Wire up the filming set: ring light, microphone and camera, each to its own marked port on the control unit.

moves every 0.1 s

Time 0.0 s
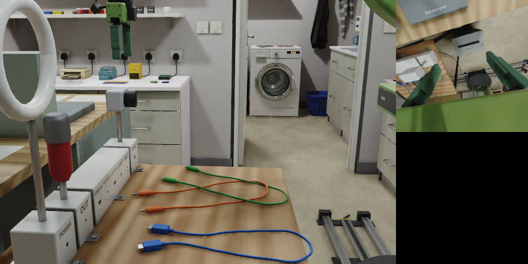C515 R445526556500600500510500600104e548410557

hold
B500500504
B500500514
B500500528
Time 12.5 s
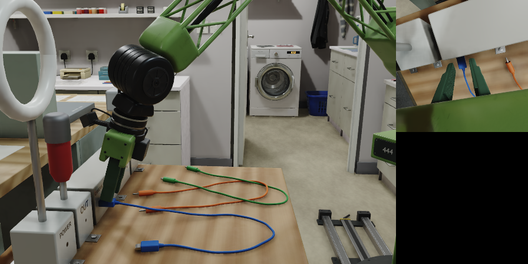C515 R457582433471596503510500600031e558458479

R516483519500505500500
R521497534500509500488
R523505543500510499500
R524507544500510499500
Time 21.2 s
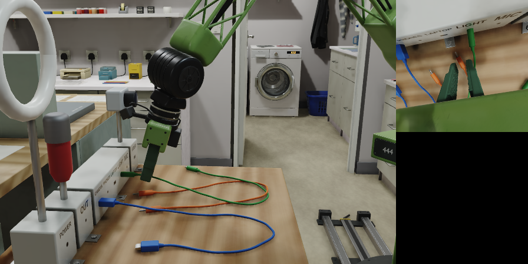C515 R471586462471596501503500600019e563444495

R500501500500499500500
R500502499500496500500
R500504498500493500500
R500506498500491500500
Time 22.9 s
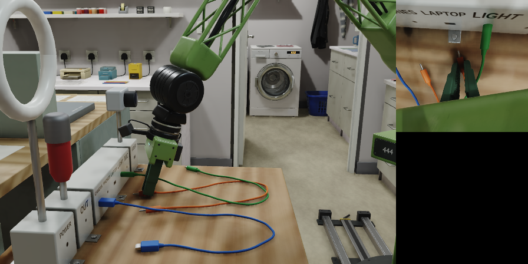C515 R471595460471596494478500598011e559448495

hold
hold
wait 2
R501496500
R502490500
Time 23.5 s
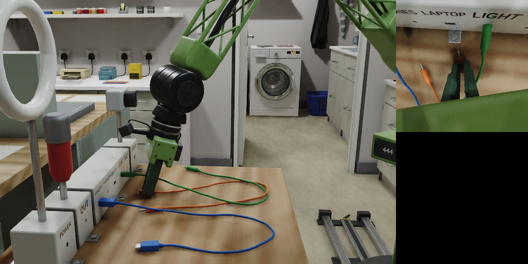C515 R471594460471596494478500598010e559447495

R506481499
R510474501500501500500
R514471510500505500500
R513475522500510500500
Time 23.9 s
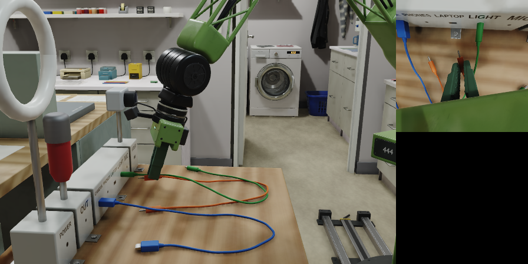C515 R475584462471595494481500598010e566440498

R509485531500514499500
R504496535500516499500
R495507534500515500500
R487512530501513500500
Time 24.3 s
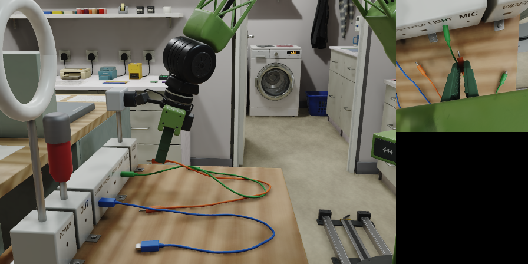C515 R477582475471596500503501600010e567436504

R479515520501508500500
R477515508
R481509502
R487504501
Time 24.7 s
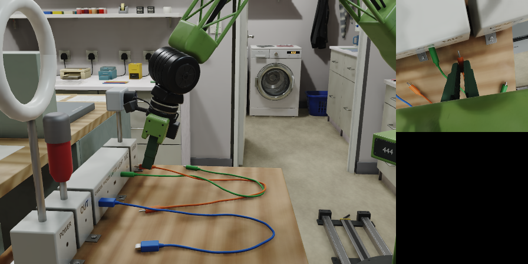C515 R468587481471596503510500599010e560442506

hold
R498500500
hold
hold
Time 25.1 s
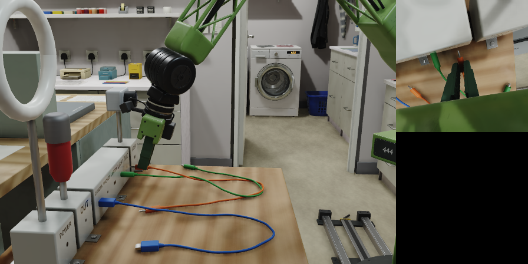C515 R466587481471596503510500599010e559443506

R498500500
R495500500
R492500501
R491500501499500500500
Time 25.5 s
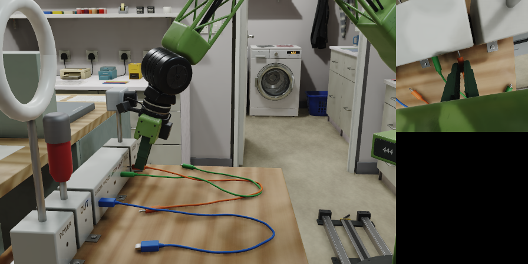C515 R464587481471596503510500600010e558444506

R491500501
R491500501
R491500501
R491500501
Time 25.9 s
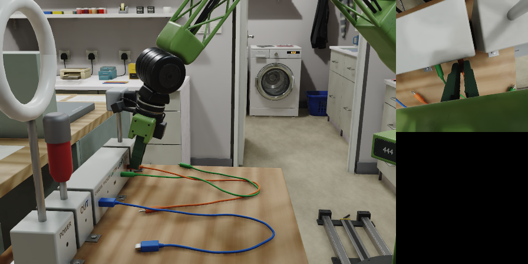C515 R461587481471596502510501599010e557445507

R493500500
R494500500
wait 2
R497500500
R500500500
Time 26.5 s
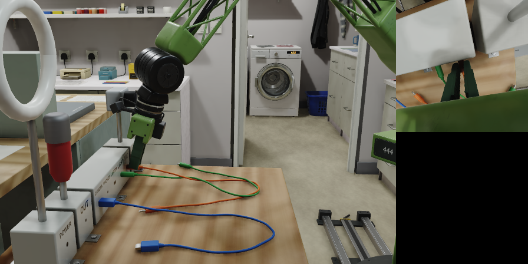C515 R461587481472596502510500599010e556445507

R501500500
hold
hold
R500500500500500500515
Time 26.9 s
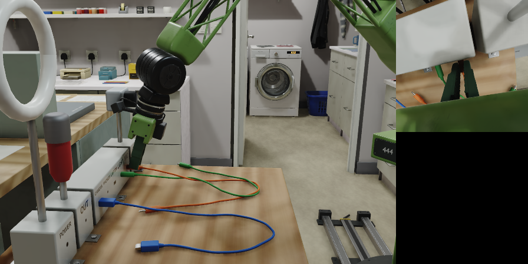C515 R461587481471596502510501600010e557445507

hold
hold
hold
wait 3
R501495500
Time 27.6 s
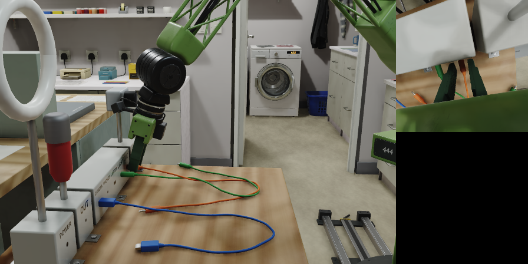C515 R461587481471596502510501600025e557445507

R503489500
R506479498
R509475493500498499500
R513482477501494500500
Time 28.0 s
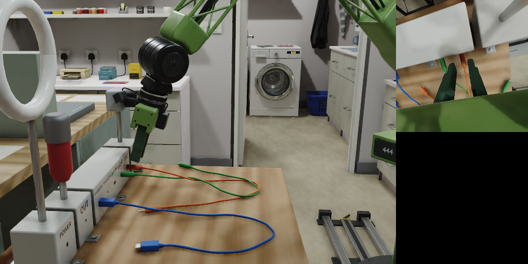C515 R463580480471596502509501600025e561440507

R516495461501491500494
R517505452500489500500
R517506452500488500500
R517509452500488500500
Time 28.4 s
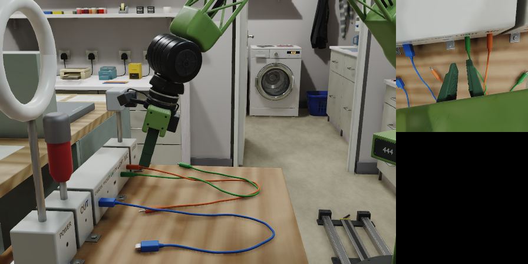C515 R469579464471596499496500600019e566440498

R516512453500489500500
R514513460500490500500
R512512467500492500500
R508509478499494500500
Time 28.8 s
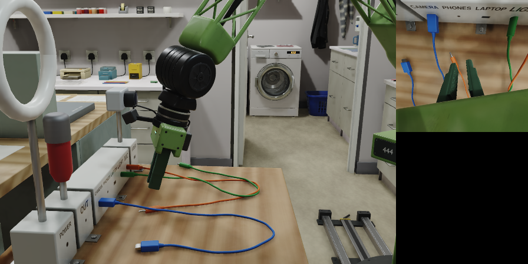C515 R477585444471596494479499598019e567443488

R505506486
R502503495500499500500
hold
hold
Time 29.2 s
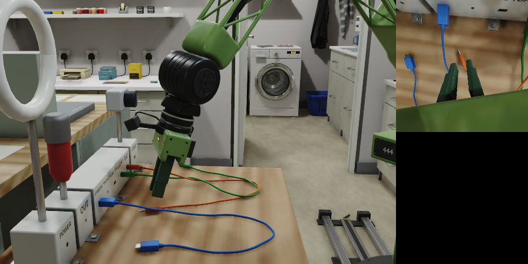C515 R478586441471596493476500597019e567444485

hold
hold
R499502499500498499500
R499504499500496499500
R498507499500494500500
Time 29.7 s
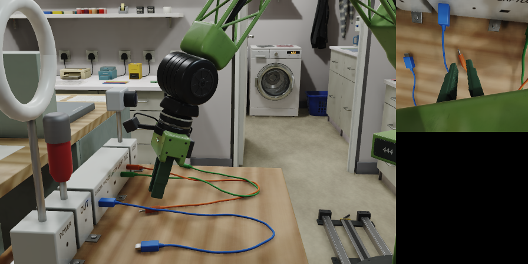C515 R478587440472596492473500596019e566445485

R498509499499493500500
R498513499499493500500
R498514499500495500500
R499512499
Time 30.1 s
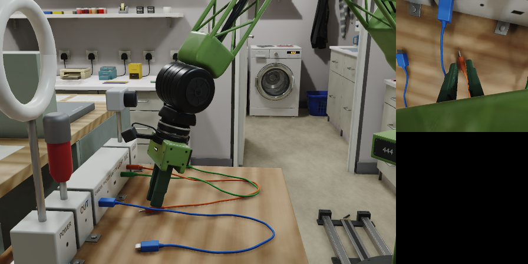C515 R477592440473596489464500593019e564448485

R500510499500499500500
R500506500
R500502500
hold
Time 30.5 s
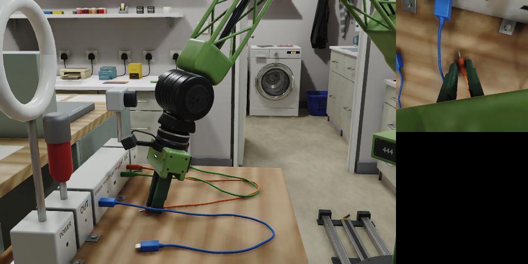C515 R477595440473596489463500593019e562449485

R500500500500500500481
R500500500
hold
hold
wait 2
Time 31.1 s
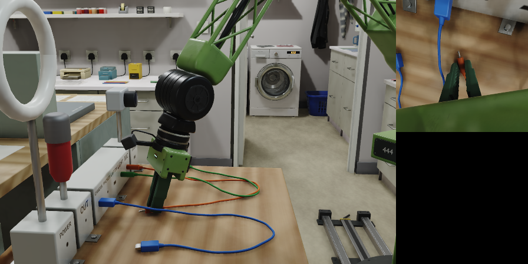C515 R477595440473596489463500593011e562449485

hold
hold
hold
hold
R501496500
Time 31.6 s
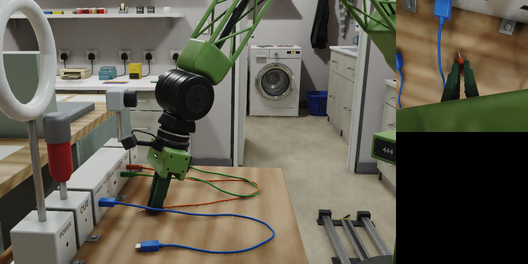C515 R477595440473596489463500593010e562449485

R501490498500501500500
R501482493500503500500
R499477487500506500500
R495475480500510500500
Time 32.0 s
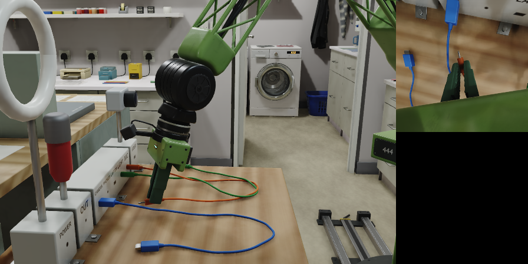C515 R477588437473596490468500595010e566446484

R491477473500514500500
R487486469500516500500
R485496468500516500500
R481506469500516500500
